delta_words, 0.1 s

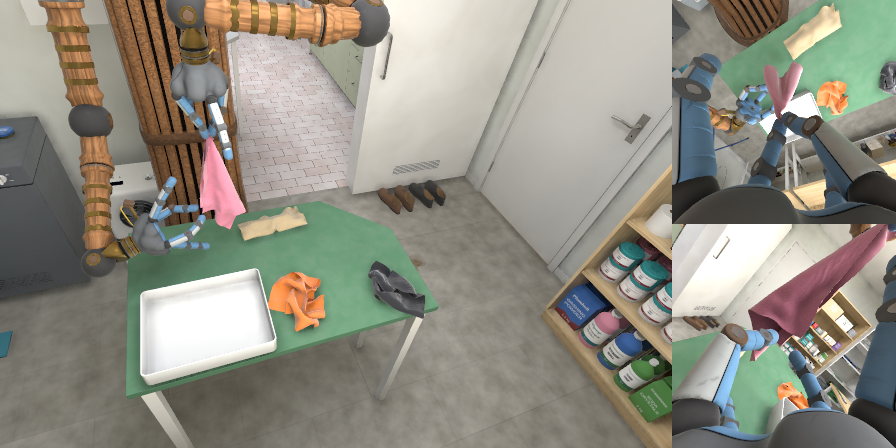R -340 813 816, 80 -17 58, 58 -1 -81, 29, tips 0 -25 179, 146 0 157, 0 24 179, -146 0 157. L -278 547 854, 0 100 0, 80 0 60, 0, tips 0 8 181, 115 0 177, 1 -6 182, -115 0 177. Base. Camera 1860, 7 70 71, 100 -9 0

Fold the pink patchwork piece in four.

R right 6 up 1 away 4 tipaway 0 close 1t500500500i500500500m500500500r500500500 L right 0t500479487i500500500m499529483r500500500
